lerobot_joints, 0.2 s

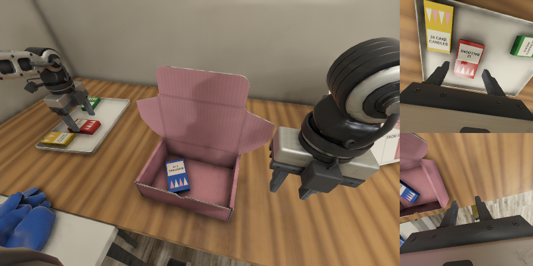R joints 122 35 -111 131 -71 72 -90, 295 -103 147, 0 0 -100, -3 -100 0, 40. L joints 102 68 -120 67 -78 75 -88, 453 530 48, 0 0 -100, 100 10 0, 77. Torso joints 335. Base. Head 14 45. Camera 119 20 430, 69 17 -71, 24 -97 0
{"right_j1.pos": 122.3, "right_j2.pos": 35.0, "right_j3.pos": -111.5, "right_j4.pos": 131.5, "right_j5.pos": -70.8, "right_j6.pos": 72.3, "right_j7.pos": -89.7, "right_grip.pos": 36, "left_j1.pos": 102.3, "left_j2.pos": 68.2, "left_j3.pos": -119.7, "left_j4.pos": 67.1, "left_j5.pos": -78.3, "left_j6.pos": 75.2, "left_j7.pos": -88.2, "left_grip.pos": 70, "t1.pos": 334.9, "forward.pos": 0.0, "left.pos": 0.0, "turn_left.pos": 0.0, "pan.pos": 14.0, "tilt.pos": 45.0}

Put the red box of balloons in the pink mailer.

{"right_j1.pos": 122.5, "right_j2.pos": 35.0, "right_j3.pos": -111.3, "right_j4.pos": 131.5, "right_j5.pos": -70.5, "right_j6.pos": 72.5, "right_j7.pos": -89.7, "right_grip.pos": 36, "left_j1.pos": 101.0, "left_j2.pos": 66.5, "left_j3.pos": -122.1, "left_j4.pos": 65.7, "left_j5.pos": -76.4, "left_j6.pos": 72.1, "left_j7.pos": -88.4, "left_grip.pos": 70, "t1.pos": 333.8, "forward.pos": -0.2, "left.pos": 0.0, "turn_left.pos": 0.0, "pan.pos": 14.1, "tilt.pos": 45.0}
